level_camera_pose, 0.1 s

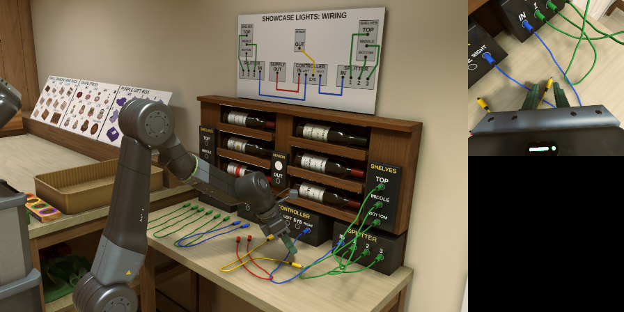R 176 568 1094, 53 85 6, 12 0 -99, 30. Base. Camera 1414, 0 26 97, 100 -1 0
R544642524553585506512500401030 B500500500

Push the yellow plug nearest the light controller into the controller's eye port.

R541638532551585514528500404030
